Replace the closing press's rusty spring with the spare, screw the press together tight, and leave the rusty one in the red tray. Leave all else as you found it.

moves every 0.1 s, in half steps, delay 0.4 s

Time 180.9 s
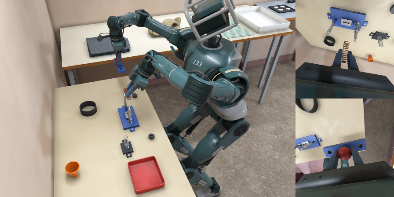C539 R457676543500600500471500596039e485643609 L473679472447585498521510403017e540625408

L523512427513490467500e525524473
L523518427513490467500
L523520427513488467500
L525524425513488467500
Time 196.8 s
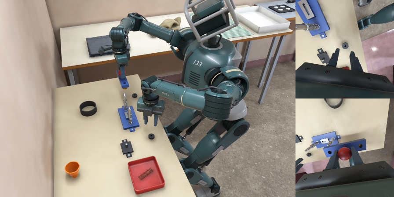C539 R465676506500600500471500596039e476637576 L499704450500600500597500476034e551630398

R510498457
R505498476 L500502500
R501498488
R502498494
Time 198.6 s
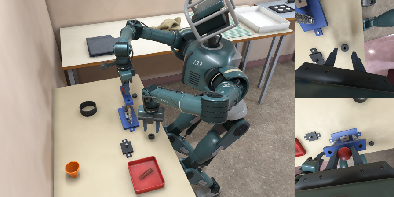C539 R470680482500600500471500596039e477638556 L499713449500600500599500483044e548634398

R500528500 L500508500
R502520500 L500502500500500500476
R502512500 L500500500
R500508500
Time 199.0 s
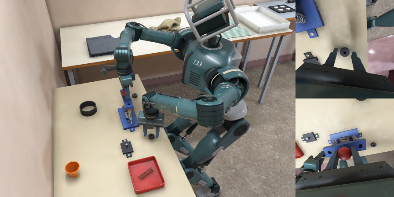C539 R470687482500600500471500596039e476641556 L499720449500600500599500483044e546638397

R500504500
hold
hold
hold
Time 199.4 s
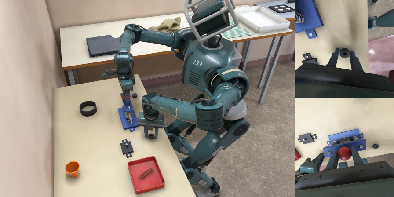C539 R471691482500600500471500596039e476642556 L499721449500600500599500483029e546639397

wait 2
L500494500
L500486500
L500472500
L500462500
L500460500
L500466500
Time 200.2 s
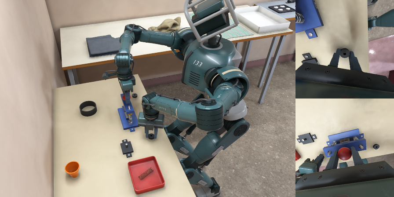C539 R470691482500600500471500596039e476642557 L499721449500600500599500483028e546639397

L500476500
L500486500
L500494500
L500498500
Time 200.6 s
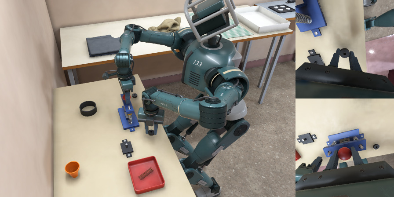C539 R470691482500600500471500596039e476642557 L499713449500600500599500483028e549636396

hold
hold
R500502500500500500512
hold
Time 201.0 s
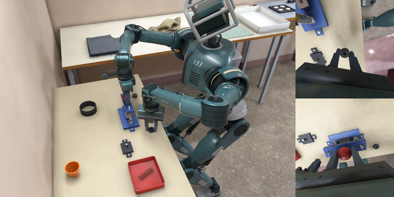C539 R470691482500600500471500596039e476642556 L499710449500600500599500483028e550635396

hold
hold
hold
hold
R500494500
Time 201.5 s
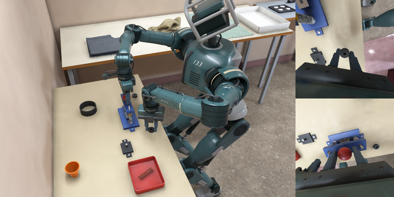C539 R470692482500600500471500596051e476643557 L499710449500600500599500483028e550635396

R500486500
R500470504
R500452508
R503456528500494500500 L498494500500498500500
R509478560500484500500 L496486502500496500500
R512500586500476500500 L492470506500492500500
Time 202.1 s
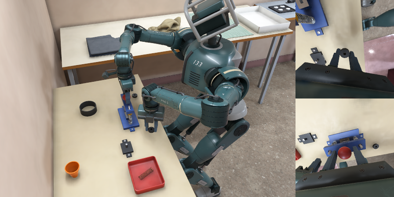C539 R471690482500600500471500596051e476642556 L499710449500600500599500483028e550635396

R512514598500474500500e494510596 L486452511500488500500
R513520600502474500500e500514598 L479434513500484500500
R515524601502474498500e507518600 L469420519500478500500
R514532595500474498500e512524594 L455422532500474500500
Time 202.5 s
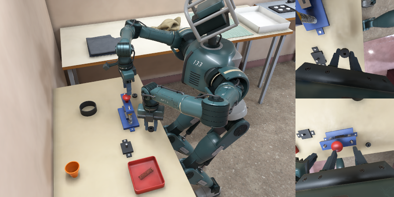C539 R472683491500600500464500593051e476639563 L499708449500600500599500485028e550635396

R512546586500472498500 L442438547500470500500e455458556
R509560568502478500496 L436462553498470500500
R508568546 L436484555498476500500
R505566522 L446500549500482500500
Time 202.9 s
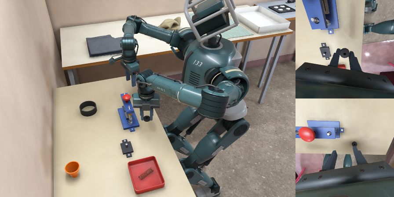C539 R475688515500600500444500583051e476643589 L492691454500600500600500502028e546627403

R502554508500500498500 L458504538502484502500
R500540502 L469504525502488502500
R500524500 L483502515500494500500
R500512500500500500497 L490502508
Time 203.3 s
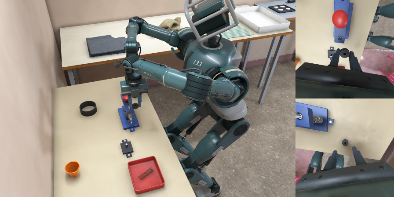C539 R476702526500600500436499577047e478651600 L479686466501600499598499520028e534622416

R500504500
R500502500 L498500502500500502500
hold
hold
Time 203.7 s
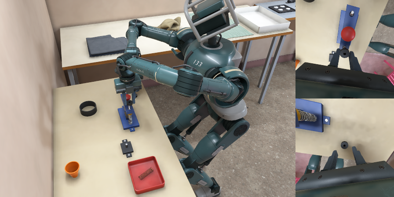C539 R476708526500600500436500577045e478654601 L474687470501600500597500526028e530623420

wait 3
L500506500
L500512500
L500514498
L500510498
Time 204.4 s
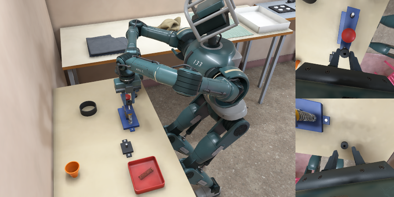C539 R476708526500600500436500577044e478654601 L474687470500600500597500526028e530623420

L500510500
L500510500
L500510500
L500508500
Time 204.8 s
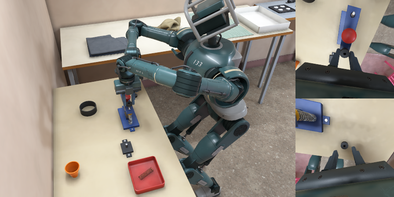C539 R476708526500600500436500577044e478654601 L474689470500600500597500526028e530624420

hold
hold
hold
R500506500 L500504500
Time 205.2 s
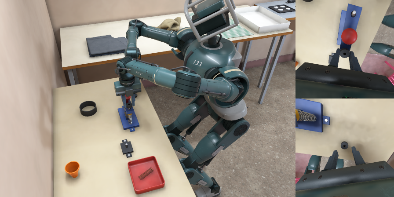C539 R476708526500600500436500577044e478654601 L474691470500600500597500526028e529624419

R500514500 L500508500
R502526500 L500510500e500498504
R502536500 L500508500
R502542500 L500508498500506500490
R500540498 L500508498500520498500
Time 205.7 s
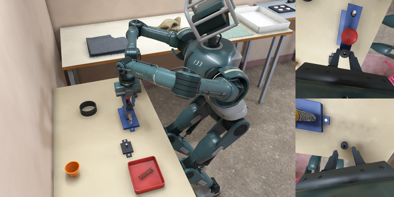C539 R476710526500600500436500577044e478655601 L474692470500600500597500526028e529625419

R500530498 L500508498500556498500
R500518500 L500508498500592500500e493522488
R500508500 L500508498500610500500e493522488
R498502500500500500477 L500508498500612498500e494524490
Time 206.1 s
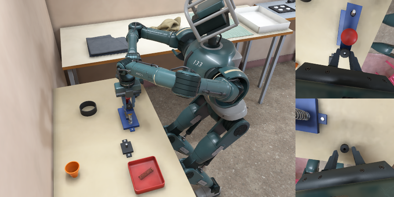C539 R477718526500600500436500577044e478659600 L474692470500600500598500520028e529625420

L500508498500612498500e494526490
L500508498500612500500e494526490
R500500498 L500508498500612500500e494524490
L500508498500614498500e492524492
